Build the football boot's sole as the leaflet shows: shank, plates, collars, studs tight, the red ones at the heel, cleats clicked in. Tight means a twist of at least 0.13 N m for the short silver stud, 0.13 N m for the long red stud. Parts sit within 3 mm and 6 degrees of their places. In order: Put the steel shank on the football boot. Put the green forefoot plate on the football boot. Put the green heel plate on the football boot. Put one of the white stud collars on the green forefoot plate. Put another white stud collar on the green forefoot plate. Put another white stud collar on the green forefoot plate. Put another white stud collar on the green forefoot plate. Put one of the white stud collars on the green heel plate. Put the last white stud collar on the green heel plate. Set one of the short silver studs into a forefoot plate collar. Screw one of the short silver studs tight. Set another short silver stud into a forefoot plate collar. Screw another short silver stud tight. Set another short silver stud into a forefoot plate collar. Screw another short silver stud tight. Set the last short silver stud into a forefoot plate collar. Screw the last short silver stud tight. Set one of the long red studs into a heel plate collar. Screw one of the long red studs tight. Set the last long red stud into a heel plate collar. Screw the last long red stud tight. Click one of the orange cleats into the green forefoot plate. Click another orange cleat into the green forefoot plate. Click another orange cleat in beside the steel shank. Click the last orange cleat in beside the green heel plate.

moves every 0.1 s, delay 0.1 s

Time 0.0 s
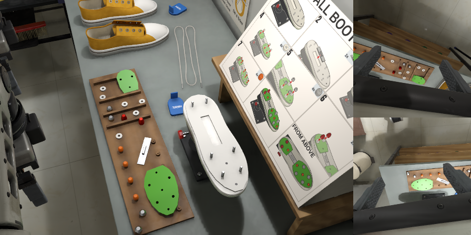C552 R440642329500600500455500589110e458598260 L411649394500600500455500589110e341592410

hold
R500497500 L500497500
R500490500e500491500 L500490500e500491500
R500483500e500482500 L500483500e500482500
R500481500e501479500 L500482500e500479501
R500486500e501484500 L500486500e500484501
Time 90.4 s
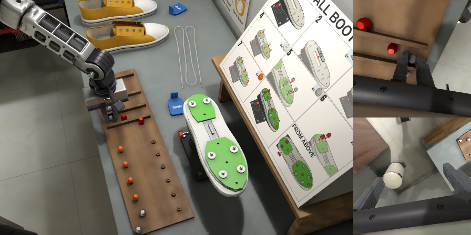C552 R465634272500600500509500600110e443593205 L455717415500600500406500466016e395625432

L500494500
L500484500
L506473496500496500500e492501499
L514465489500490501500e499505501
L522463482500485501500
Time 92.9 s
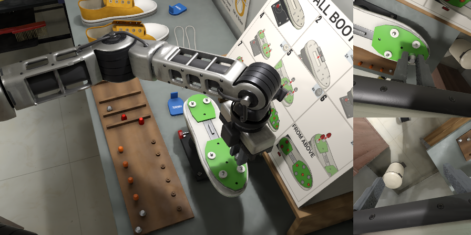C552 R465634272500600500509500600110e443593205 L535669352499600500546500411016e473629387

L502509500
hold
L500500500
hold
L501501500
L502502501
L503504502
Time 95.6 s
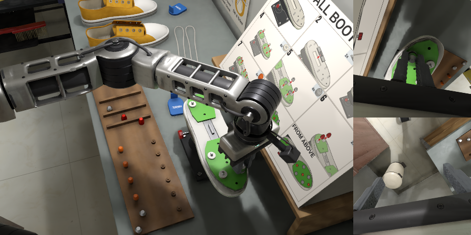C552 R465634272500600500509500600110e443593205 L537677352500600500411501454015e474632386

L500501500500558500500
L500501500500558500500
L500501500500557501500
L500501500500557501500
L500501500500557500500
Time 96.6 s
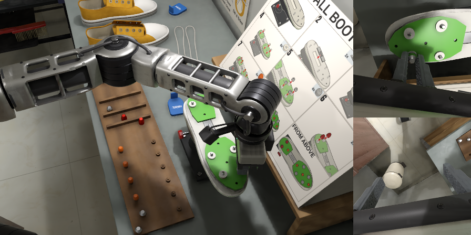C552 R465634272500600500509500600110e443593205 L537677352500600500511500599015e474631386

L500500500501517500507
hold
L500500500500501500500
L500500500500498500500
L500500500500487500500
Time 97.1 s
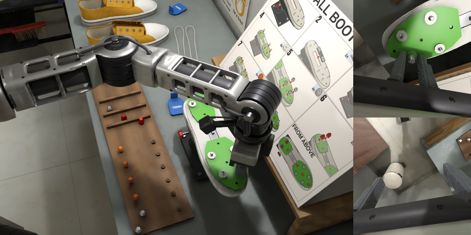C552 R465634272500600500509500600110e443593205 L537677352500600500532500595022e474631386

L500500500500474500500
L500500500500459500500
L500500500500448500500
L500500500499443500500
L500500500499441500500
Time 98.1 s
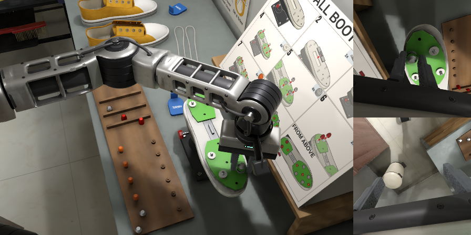C552 R465634272500600500509500600110e443593205 L537677352500600500400500507022e474632386

L500500500500441500500
L500500500500441500500
L500500500500442500500
L500500500500442500500
L500500500500441500500
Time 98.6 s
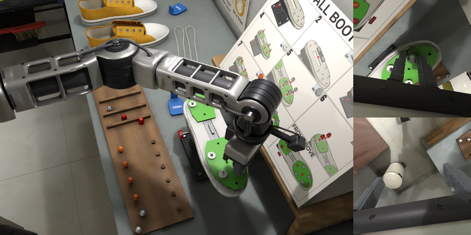C552 R465634272500600500509500600110e443593205 L537677352500600500450500413022e474632386

L500500500500441500500
L500500500500442500500
L500500500500442500500
L500500500500442500500
L500500500500442500500
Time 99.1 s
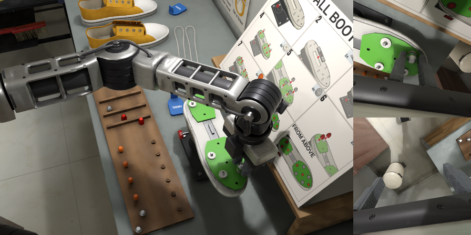C552 R465634272500600500509500600110e443593205 L537677352500600500556500417022e474633386

L500500500500441501500
L500500500500441501500
L500500500500442500500
L500500500500442500500
L500500501500443500500
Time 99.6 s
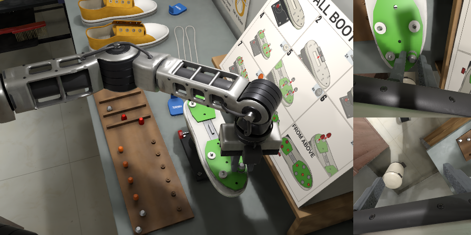C552 R465634272500600500509500600110e443593205 L537677352500600500599500515022e474634385

L500501500500454500500
L499500500500467500487
L500500500500482500500
hold
hold
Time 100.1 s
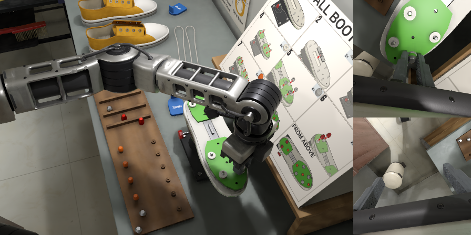C552 R465634272500600500509500600110e443593205 L537677352500600500570500571016e474635385

hold
hold
L500500500500513500500
L500500500500527500500
L500500500500541500500
L500500500500552500500
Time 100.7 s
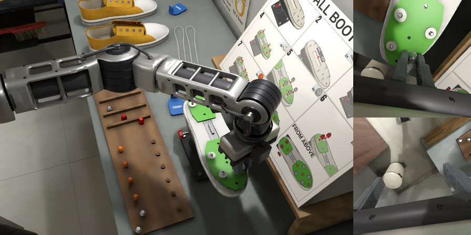C552 R465634272500600500509500600110e443593205 L537677352500600500588500548016e474635385

L500500500500557500500
L500500500500559500500
L500500500500559500500
L500500500500558500500
L500500500500558500500
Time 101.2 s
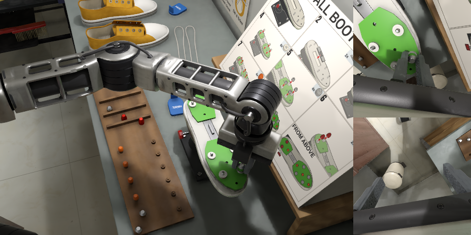C552 R465634272500600500509500600110e443593205 L537677352500600500583500444016e474634385

L500500500500559500500
L500500500500559500500
L500500500500558500500
L500500500500558500500
L500500500500559500500
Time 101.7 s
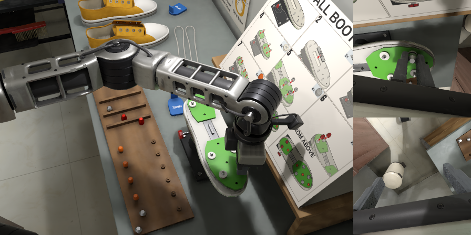C552 R465634272500600500509500600110e443593205 L537677352500600500486500401016e474633385

L500500500500559500500
L500500500500558500500
L500500499500558500500
L500500499500559500500
L500500499500559500500
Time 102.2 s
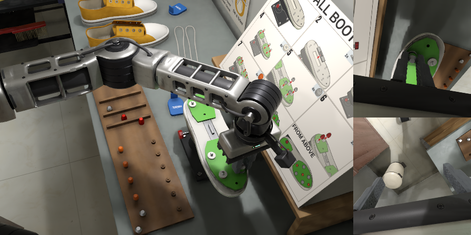C552 R465634272500600500509500600110e443593205 L537678352500600500405500470016e474632386

L500500499500558500500
L500500499499558500500
L500500499499559500500
L500500499500559500500
L500500499500558500500
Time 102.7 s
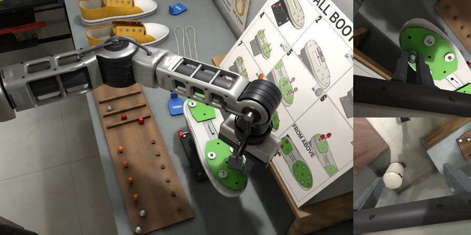C552 R465634272500600500509500600110e443593205 L537678352500600500431500573016e474632386

L500500499500558500500
L500500500500557500500
L500500500500547500500
L500500500500533500510
L500500500500517500507
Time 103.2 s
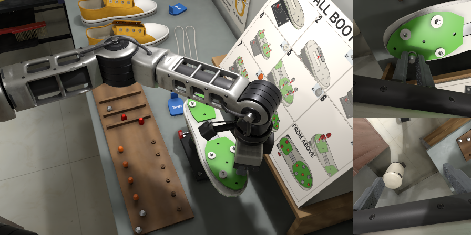C552 R465634272500600500509500600110e443593205 L537678352500600500523500597016e474631386

L500500500500505500500
hold
L500500500500498500500
L500500500500487500500
L500500500500474500500
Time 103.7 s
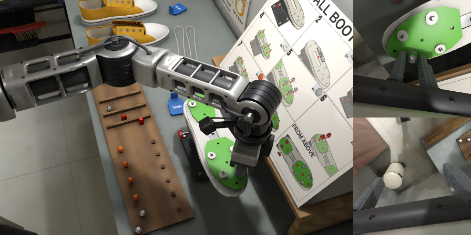C552 R465634272500600500509500600110e443593205 L537678352500600500529500596023e474631386

L500500500500459500500
L500500500500448500500
L500500500500443500500
L500500500500441500500
L500500500500441500500
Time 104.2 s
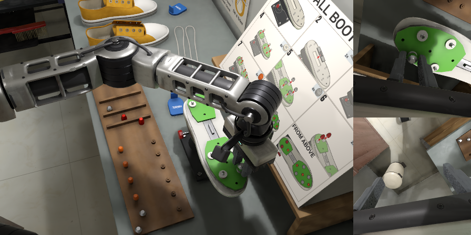C552 R465634272500600500509500600110e443593205 L537678352500600500443500582023e474631386

L500500500500442500500
L500500500500442500500
L500500500500442499500
L500500500500442499500
L500500501500441500500
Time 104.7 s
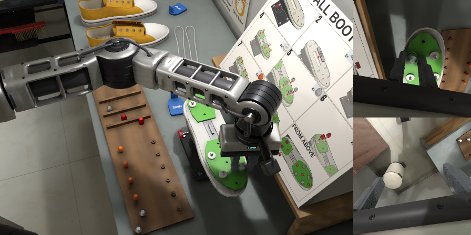C552 R465634272500600500509500600110e443593205 L537677352500600500401500485023e474632385

L500500500500441500500
L500500500500442500500
L499500500500442500500
L500500500500441500500
L500500500500441500500
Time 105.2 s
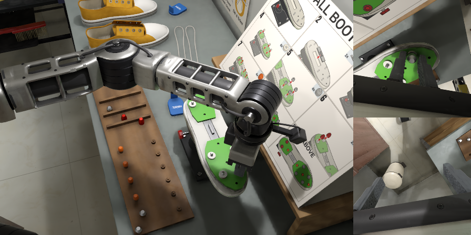C552 R465634272500600500509500600110e443593205 L537677352500600500471500404023e474633385

L500500500500442500500
L500500500500442500500
L500500500500441500500
L500500500500442500500
L500500500500442500500
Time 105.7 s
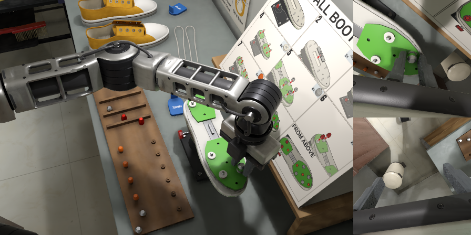C552 R465634272500600500509500600110e443593205 L537677352500600500574500432023e474634385

L500500500500441500500
L500500500500441500500
L500500500500442500500
L500500500500444500500
L500500500500454500500
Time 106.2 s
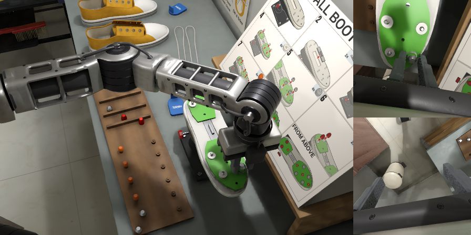C552 R465634272500600500509500600110e443593205 L537677352500600500593500536023e474635385

L500500500500467501486
L500500500500482501500
hold
hold
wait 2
L500500500500513500500
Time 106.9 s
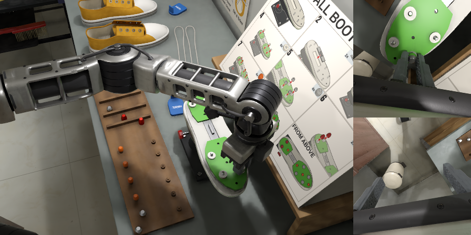C552 R465634272500600500509500600110e443593205 L537677352500600500570500571016e474635385

L500500500500527500500
L500500500500541500500
L500500500500553500500
L500500500500557500500
L500500500500558500500
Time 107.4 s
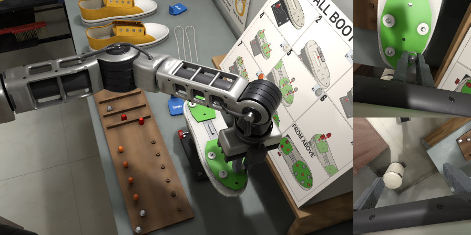C552 R465634272500600500509500600110e443593205 L537677352500600500598500519016e474635385

L500500500500559500500
L500500500500559500500
L500500500500558500500
L500500500500558500500
L500500500500558500500
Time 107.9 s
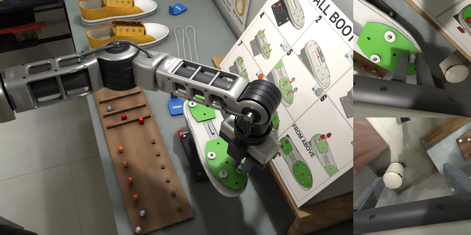C552 R465634272500600500509500600110e443593205 L537677352500600500560500420016e474634385

L500500500500559500500
L500500500500559500500
L500500500500558500500
L500500500500558500500
L500500500500559500500
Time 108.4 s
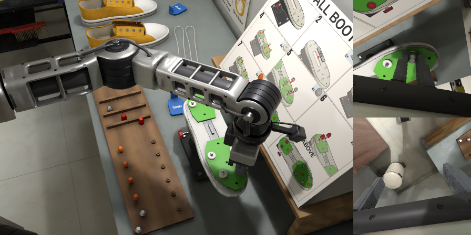C552 R465634272500600500509500600110e443593205 L537678352500600500454500411016e474633386

L500500500500559500500
L500500499500558500500
L500500499500558500500
L500500499500559500500
L500500500500559500500
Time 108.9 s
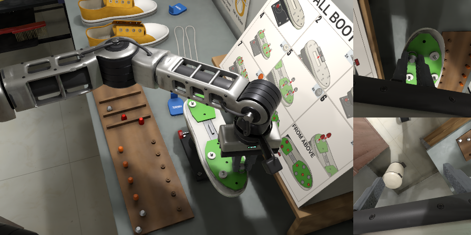C552 R465634272500600500509500600110e443593205 L537678352500600500400500502016e474632386

L500500500500558500500
L500500500500558500500
L500500499500559500500
L500500499500559500500
L500500500500556500500
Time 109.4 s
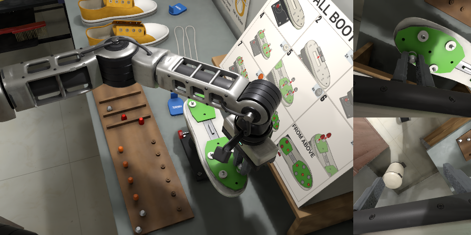C552 R465634272500600500509500600110e443593205 L537678352500600500459500591016e474631386

L500500500500546500500
L500500500500533500510
L500500500500518500507
L500500500500504500500
L500500500500488500500
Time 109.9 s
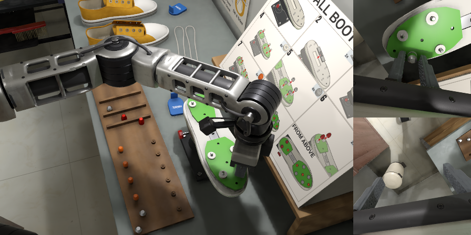C552 R465634272500600500509500600110e443593205 L537678352500600500532500595023e474631386

L500500500500474500500
L500500500500459500500
L500500500500447500500
L500501500500442500500
L500501500500442500500
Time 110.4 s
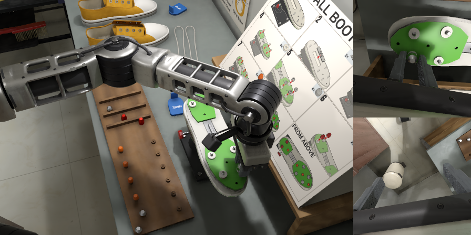C552 R465634272500600500509500600110e443593205 L537678352500600500473500596023e474631386

L500500500500442500500
L500499500500441500500
L500500500500441500500
L500500500500442500500
L500500500500442500500
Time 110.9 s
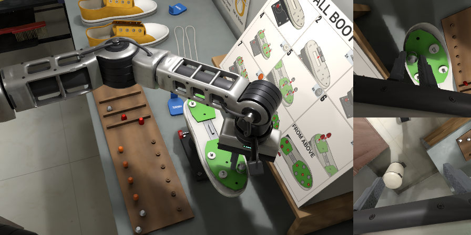C552 R465634272500600500509500600110e443593205 L537678352500600500402500518023e474632385

L500500500500441500500
L500500500500441500500
L500500500500442500500
L500500500500442500500
L500500500500442500500
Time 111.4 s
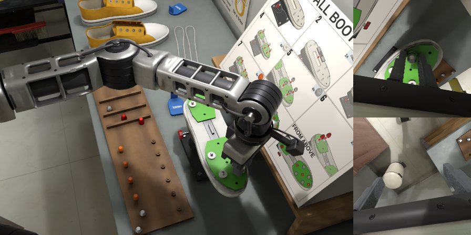C552 R465634272500600500509500600110e443593205 L537678352500600500441500419023e474633385

L500500500500441500500
L499500500500441500500
L500500501501442500500
L500500500501442500500
L500500499500442500500
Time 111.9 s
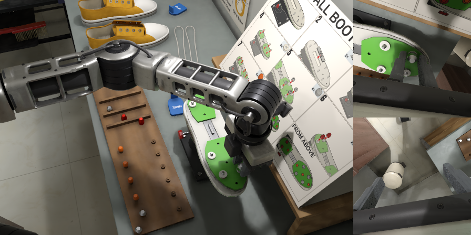C552 R465634272500600500509500600110e443593205 L537678352500600500547500412023e474634385

L500500500500441500500
L500500501500441500500
L500500500500442500500
L500500500500442500500
L500501500500444500500
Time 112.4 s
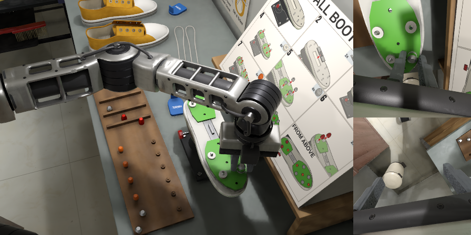C552 R465634272500600500509500600110e443593205 L537678352500600500600500504023e474635385

L500500500500454500500
L500500500500467500486
L500500500500482500500
hold
hold
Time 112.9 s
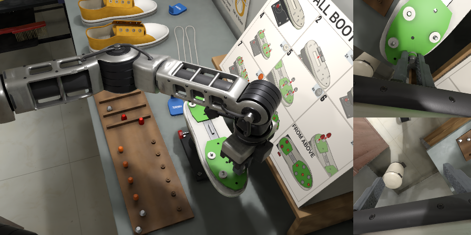C552 R465634272500600500509500600110e443593205 L537678352500600500571500571016e474635385

hold
hold
L500500500500512500500
L500500500500527500500
L500500500500542500500
L500500500500553500500
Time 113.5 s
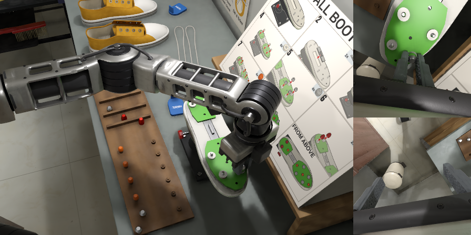C552 R465634272500600500509500600110e443593205 L537678352500600500583500556015e474635385

L500500500500557500500
L500500500500558500500
L500500500500558500500
L500500500500558500500
L500500500500559500500
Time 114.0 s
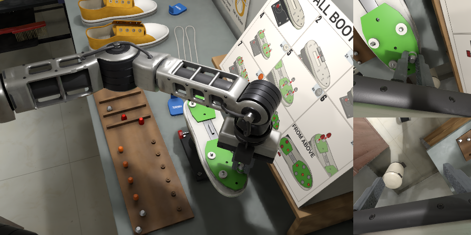C552 R465634272500600500509500600110e443593205 L537678352500600500589500454015e474634385

L500500500500559500500
L500500500500558500500
L500500500500558500500
L500500500500559500500
L500500500500559500500
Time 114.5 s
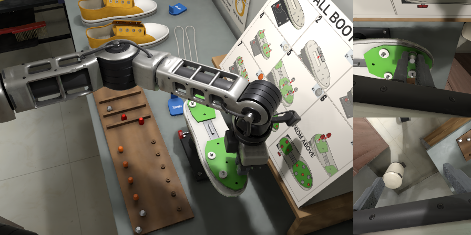C552 R465634272500600500509500600110e443593205 L537678352500600500497500400015e474633385

L500500500500558500500
L500500500500558500500
L500500500500559500500
L500500500500559500500
L500500499500558500500
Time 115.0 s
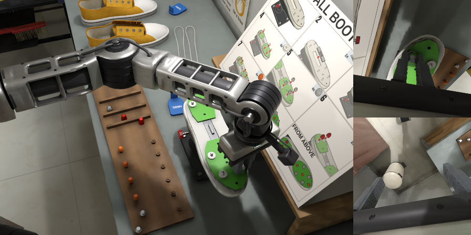C552 R465634272500600500509500600110e443593205 L537678352500600500409500459015e474632386

L500500499500558500500
L500500499500559500500
L500500500500559500500
L500500500500558501500
L500500500500558501500
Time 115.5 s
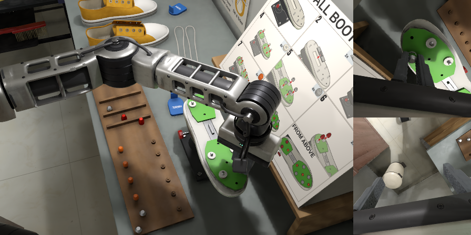C552 R465634272500600500509500600110e443593205 L537678352501600500424500565015e474632386

L500500500500559500500
L500500500500557500500
L500500500500546500500
L500500500500533500510
L500500500500518500507
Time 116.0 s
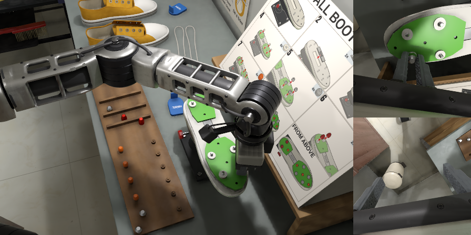C552 R465634272500600500509500600110e443593205 L537678352500600500517500599015e474631386

hold
hold
L500500500500497500500
L500500500500487500500
L500500500500474500500
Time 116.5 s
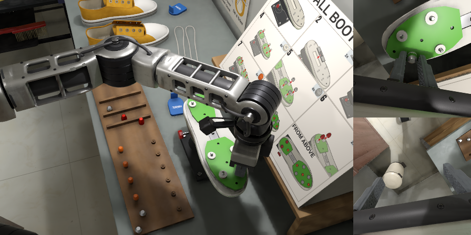C552 R465634272500600500509500600110e443593205 L537678352500600500531500595022e474631386

L500500500500459500500
L500500500500448500500
L500500500500443500500
L500500500500442500500
L500500500500442500500
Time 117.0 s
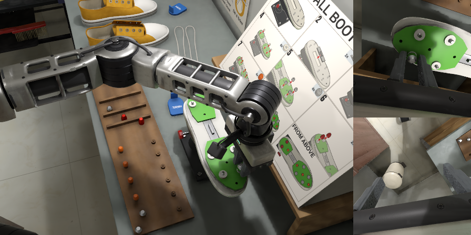C552 R465634272500600500509500600110e443593205 L537678352500600500453500588022e474632386

L500500500500441500500
L500500500500441500500
L500500500500442500500
L500500500500442500500
L500500500500441500500
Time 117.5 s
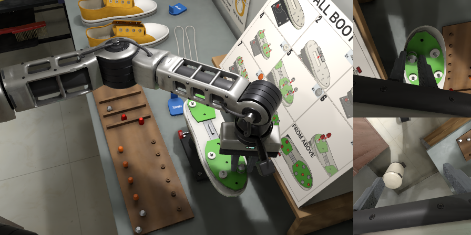C552 R465634272500600500509500600110e443593205 L537678352500600500400500496022e474632385

L500501500500441500500
L500501500500442500500
L500500500500442500500
L500499500500441500500
L500500500500441500500
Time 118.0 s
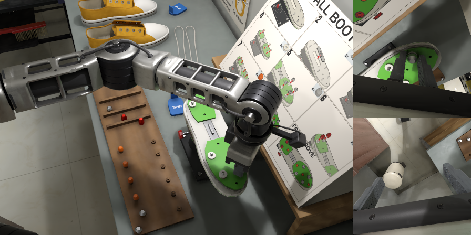C552 R465634272500600500509500600110e443593205 L537678352500600500460500408022e474633385

L500500500501442500500
L500500500501442500500
L500500500500442500500
L499500500500442500500
L499500500500441500500
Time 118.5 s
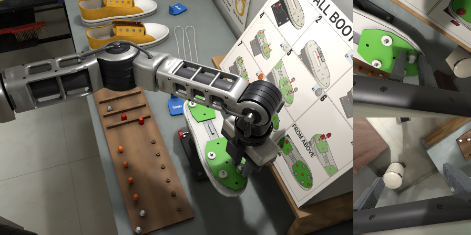C552 R465634272500600500509500600110e443593205 L537678352500600500565500424022e474634385

L500500500500441500500
L501500500500442500500
L500500500500442500500
L500500500500444500500
L500500500500454500500
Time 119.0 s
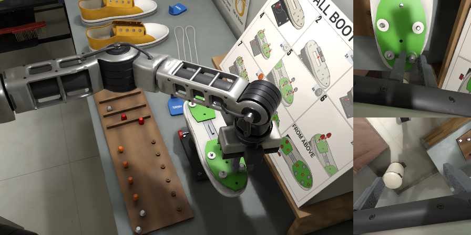C552 R465634272500600500509500600110e443593205 L537678352500600500597500526022e474635385

L500500500500467500487
L500500500500482500500
hold
hold
hold
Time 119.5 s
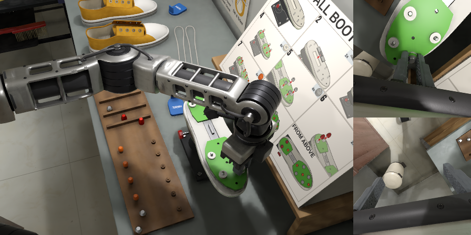C552 R465634272500600500509500600110e443593205 L537678352500600500570500571016e474635385

hold
L500500500500512500500
L500500500500527500500
L500500500500541500500
L500500500500552500500
L500500500500557500500
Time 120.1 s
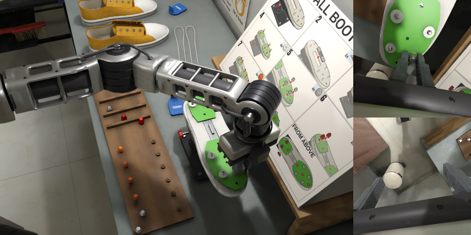C552 R465634272500600500509500600110e443593205 L537678352500600500592500540015e474635385

L500500500500558500500
L500500500500558500500
L500500500500558500500
L500500500500558500500
L500500500500558500500
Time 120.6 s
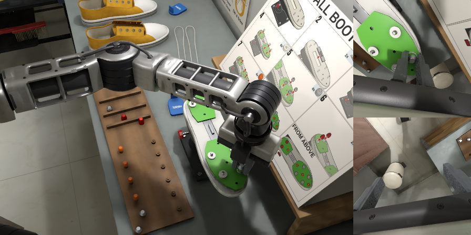C552 R465634272500600500509500600110e443593205 L537678352500600500577500436015e474634385

L500500500500558500500
L500500500500558500500
L500500500500558500500
L500500500500558500500
L500500500500558500500
